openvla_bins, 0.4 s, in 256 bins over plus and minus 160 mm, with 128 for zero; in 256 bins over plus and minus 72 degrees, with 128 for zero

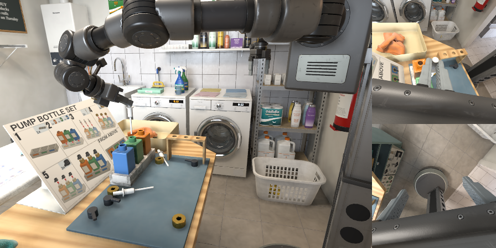R 395 -279 1200, 2 95 32, 86 -18 47, 110. L -206 -77 782, 53 27 80, 79 18 -59, 10. Base. Camera 453, -1 -95 -32

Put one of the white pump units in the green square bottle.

128 128 128 128 128 128 255 127 128 130 129 128 127 1 128 128 128
